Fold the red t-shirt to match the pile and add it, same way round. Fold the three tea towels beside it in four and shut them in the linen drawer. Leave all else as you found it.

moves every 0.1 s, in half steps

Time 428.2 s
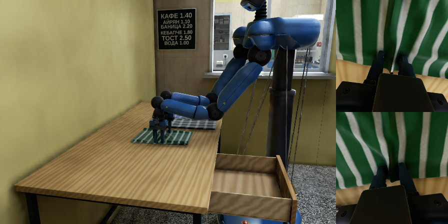C514 R498638663500600500403500523026e574591686 L487638616500600500597500476029e565590603

hold
R500504500500500500497 L500502500500500500497
hold
R500504502500500500497 L500504500500500500497
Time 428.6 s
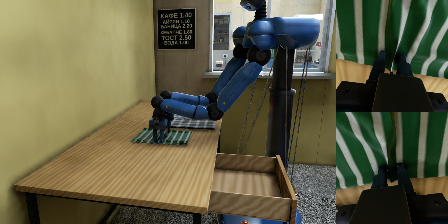C514 R498638663500600500403500524021e574590686 L487638616500600500597500476024e565590603

hold
R502504500500498498497 L500502500502500498497
hold
R500504500500500500497 L500504500500500500497
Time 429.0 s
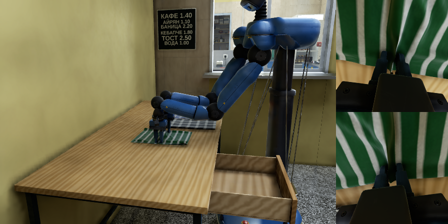C514 R498638663500600500403500523017e574590686 L487638616500600500597500476018e565590603

hold
R502504500500500500497 L500502500500500500497
hold
R500504500500500498497 L500504500500500500497
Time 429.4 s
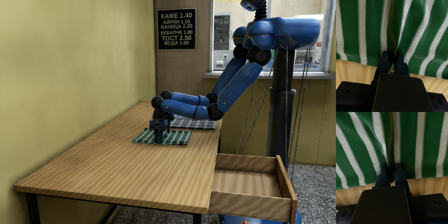C514 R498638663500600500403500523013e574591686 L487638616500600500597500476013e565590603

hold
R500504502500500500497 L500502500500500500497
hold
L500504498500500498497
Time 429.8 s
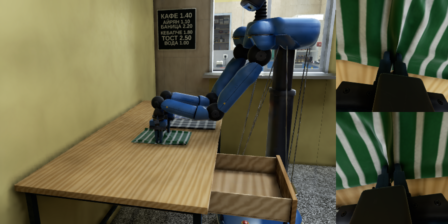C514 R498638663500600500403500523012e574591686 L487638616500600500597500476007e566590603

hold
L500502500500500500497
hold
hold
hold
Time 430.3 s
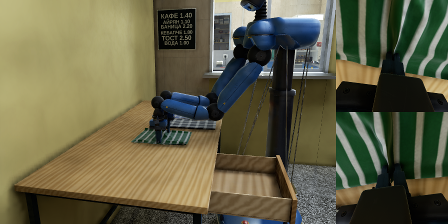C514 R498638663500600500403500523012e574591686 L488638616500600500597500476003e565590603

hold
hold
hold
hold
R500506500 L500504500
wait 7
R500506502500500500495 L498504500500500498497
hold
L500502500
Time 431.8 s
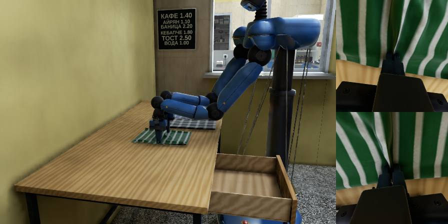C514 R498638663500600500403500523007e574591686 L487638616500600500597500476002e565590603

R500506500500500498497
hold
R502506500500500500497
hold
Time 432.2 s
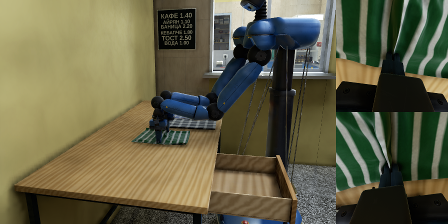C514 R498638663500600500403500523003e574591686 L488638616500600500597500476002e565590603

hold
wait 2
R502496500 L500494500
R502486500 L500484500
R500480500 L498478500
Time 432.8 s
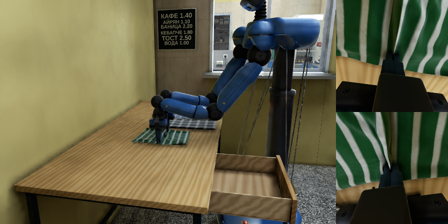C514 R498636663500600500403500523003e574591686 L487636616501600500597499476002e565590603

R500478502 L500474500
R500476502 L500476500
R500478500 L500478500
R500486500 L500486500
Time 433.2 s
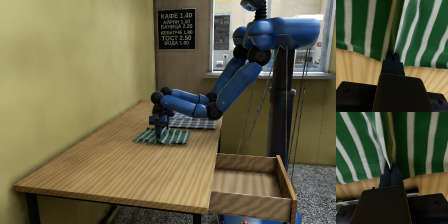C514 R498631663500600500403500523003e573590686 L487631616500600500597500476002e564589603

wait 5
L502500500
hold
hold
hold
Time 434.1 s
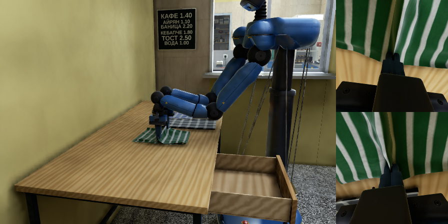C514 R498631663500600500403500523003e573590686 L488631616501600500597499476002e564589603

R500508500 L502506500
R500516500 L502512500
R500518500 L500516500
R500518500 L500516500
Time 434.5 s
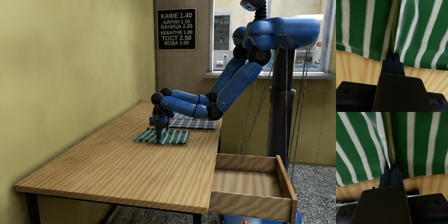C514 R498634663500600500403500523003e573590686 L488633616501600500597499476002e565590603

R502518500 L500514500
R502518500 L500514500
hold
R500504500
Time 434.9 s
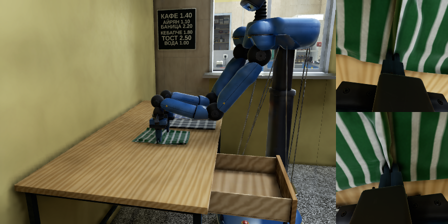C514 R499637663500600500403500523003e574591686 L488636616501600500597499476002e565590603

hold
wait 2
L500498502500500500540
L500498504500500500540
L500496504500500500540
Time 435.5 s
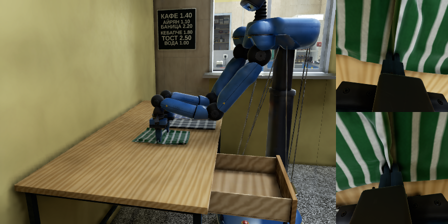C514 R498637663500600500403500523003e574591686 L488636617500600500597499476006e565590603

L502496504500500500540
hold
L502498502
hold
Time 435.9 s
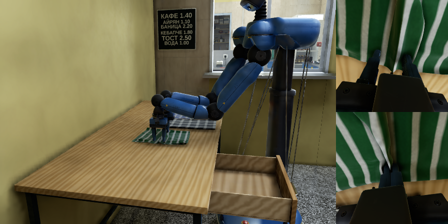C514 R498637663500600500403500523003e574591686 L488635617500600500597500476046e565590603

hold
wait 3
L500502500
L502508500
L502510500
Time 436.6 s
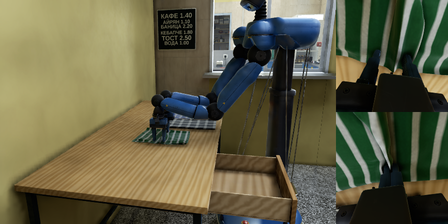C514 R498637663500600500403500523003e574591686 L488636617501600500597499476046e565590603

L502510500
L502510500500500502500
L502510500
hold
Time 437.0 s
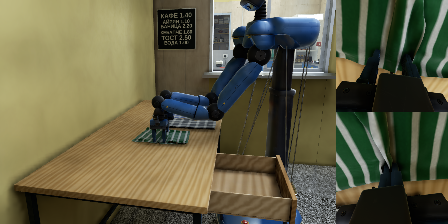C514 R498637663500600500403500523003e574591686 L488638617500600500597500476046e566591603

hold
hold
L502504500500500500497
hold
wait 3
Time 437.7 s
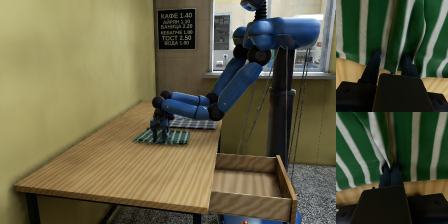C514 R498637663500600500403500523003e574591686 L488638617499600500597500476043e566591603

L502504500502500500497
hold
L502504500500500498497
hold
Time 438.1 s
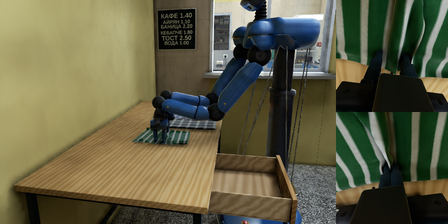C514 R499637663500600500403500523003e574591686 L489638617500600500597500476038e566591603

L500504500500500500497
hold
L502504500500500500497
hold
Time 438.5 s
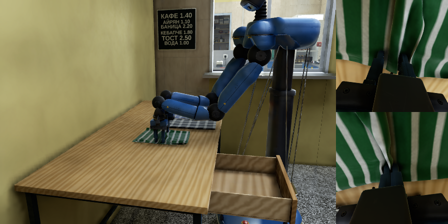C514 R499637663500600500403500523003e574591686 L488638617500600500597500476032e566591603

L500504500500500500497
hold
L500504500500500500497
hold
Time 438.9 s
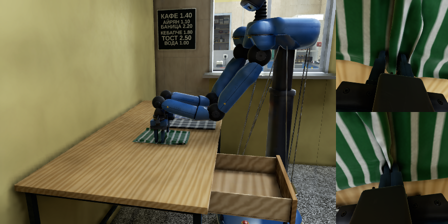C514 R499637663500600500403500523003e574591686 L488638617499600500597500477027e566591603

L502504498502500500497
hold
L500504500500500498497
hold
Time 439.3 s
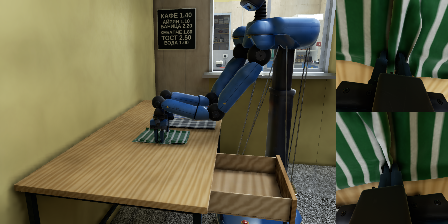C514 R499637663500600500403500523003e574591686 L488638617500600500597500477022e566591603

L500504500500500500497
hold
L502504500500500500497
hold
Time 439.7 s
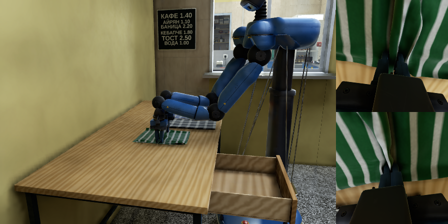C514 R499637663500600500403500523003e574591686 L488638617500600500597500477016e566591603

L502504500500500500497
hold
L500504500500500498497
hold
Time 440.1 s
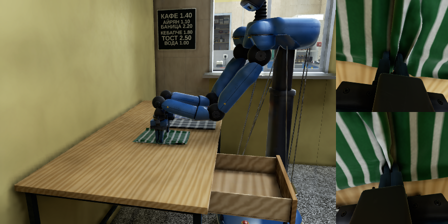C514 R499637663500600500403500523003e574591686 L488638617500600500597500477013e566591603

L502504500500500500497
hold
hold
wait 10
L500504500502500498493
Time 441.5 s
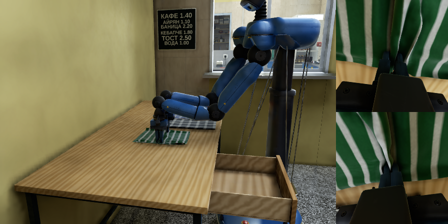C514 R498637663500600500403500523003e574591686 L488638617499600500597501477013e566591603

L500504500502500498493
L502502500500500500493
hold
L502502500500500500494
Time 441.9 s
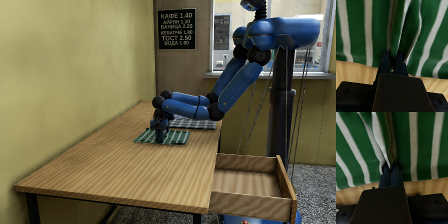C514 R498637663500600500403500523003e574591686 L488638617500600500597500477011e566591603

L502502498500500500494
L502502498500500500494
L500502500
hold
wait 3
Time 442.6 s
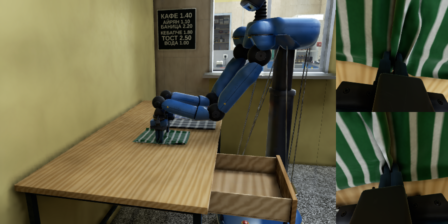C514 R498637663500600500403500523003e574591686 L488638617499600500597501477011e566591603

L504500498500502500514
L508496498
L508494498
L506494500
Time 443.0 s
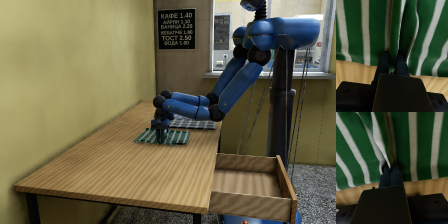C514 R498637663500600500403500523003e574591686 L490637617499600500597501476022e568592603

L504496500
L502498500
L500498500
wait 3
L500502500
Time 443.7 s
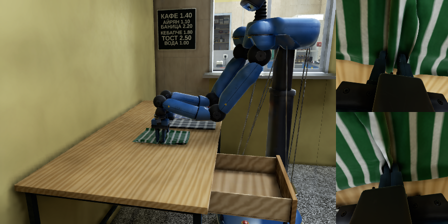C514 R498637663500600500403500523003e574591686 L490637617499600500597500476025e568592603

L500506500
L502508500
L502508500
L500506500
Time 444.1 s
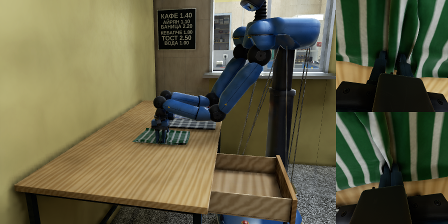C514 R498637663500600500403500523003e574591686 L490638617499600500597501476025e568592603

hold
hold
hold
L502504500500500498493
hold
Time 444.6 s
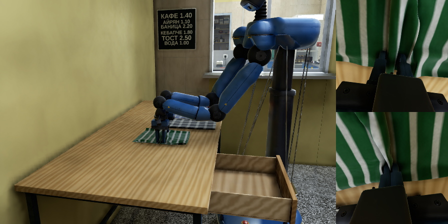C514 R499637663500600500403500523003e574591686 L490638617500600500597500476025e568592603

L500504500502500500493
hold
hold
L502504500500500500493
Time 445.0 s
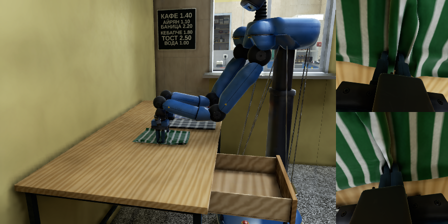C514 R499637663500600500403500523003e574591686 L490638617500600500597501476014e568592603

hold
L500504500500500500495
hold
L502504500
hold
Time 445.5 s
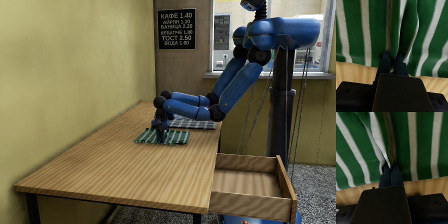C514 R499637663500600500403500523003e574591686 L490638617499600500597501476012e568592603

L502504500500500498495
hold
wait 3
L502502500500500500510
L502500500500500500508
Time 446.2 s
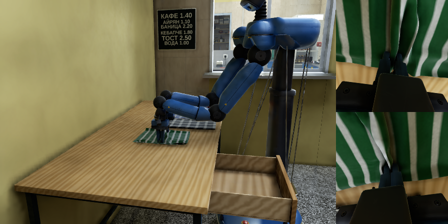C514 R498637663500600500403500523003e574591686 L490638617499600500597500476012e568592603

L500494500
L500486500
L500476500
L500470500
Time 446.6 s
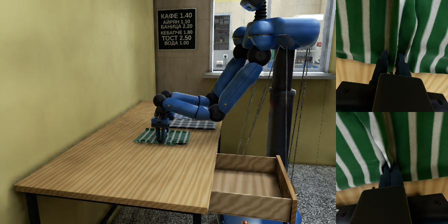C514 R498637663500600500403500523003e574591686 L490634617500600500597500476020e568592603

L500480500
hold
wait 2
L500498500500500500536
L498496500
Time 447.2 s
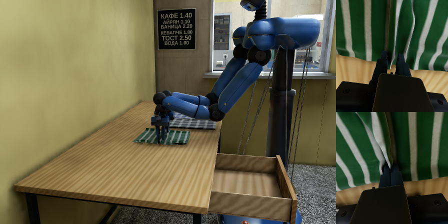C514 R498637663500600500403500523003e574591686 L490633617500600500597500476020e567591603

hold
hold
hold
hold
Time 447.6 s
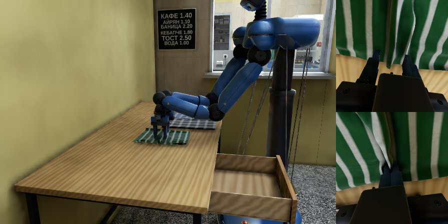C514 R498637663500600500403500523003e574591686 L490632617500600500597500476054e567591603

hold
hold
L502500500500500500490
L506502500
L506506500
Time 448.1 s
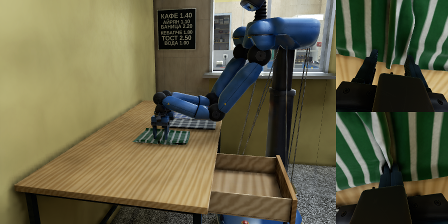C514 R498637663500600500403500523003e574591686 L490632617500600500597500476049e567591603

L506510500
L504516498
L502520500
L500518500
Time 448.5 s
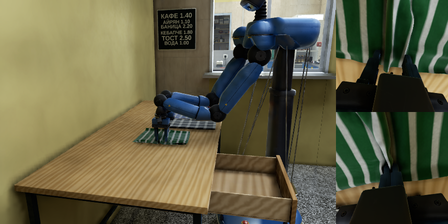C514 R498637663500600500403500523003e574591686 L491636617500600500597500476046e568592603

L500516500
L500510500
L500506500
hold
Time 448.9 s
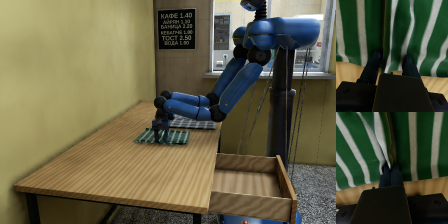C514 R499637663500600500403500523003e574591686 L491638617500600500597500476046e569592602

hold
hold
L500504500500500498497
hold
hold
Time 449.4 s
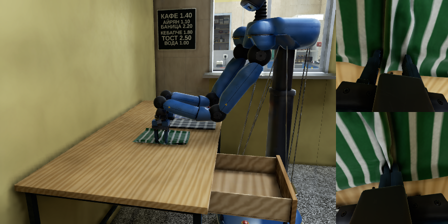C514 R499637663500600500403500523003e574591686 L491638617500600500597500476046e568592603

hold
L502504500500500500497
hold
L502504500500500500497
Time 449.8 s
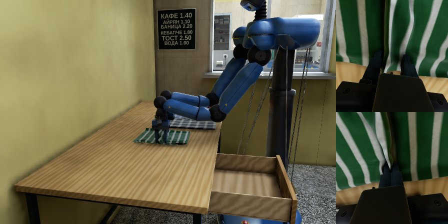C514 R498637663500600500403500523003e574591686 L491638617500600500597500476040e569592603

hold
L500504500502500500497
hold
L502504500500500498497
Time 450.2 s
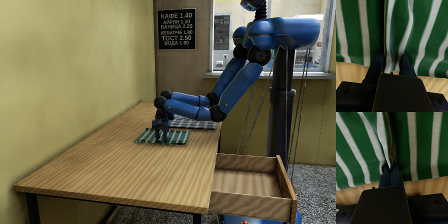C514 R499637663500600500403500523003e574591686 L491638617500600500597500476035e569592602

hold
L500504500500500500497
hold
L502504500500500500497
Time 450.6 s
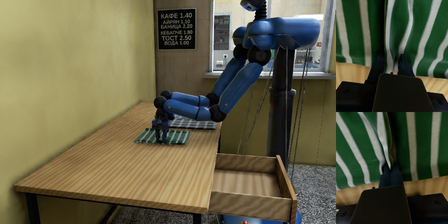C514 R499637663500600500403500523003e574591686 L491638617500600500597500476029e569592603

hold
L500504500500500500497
hold
L500504500500500498497
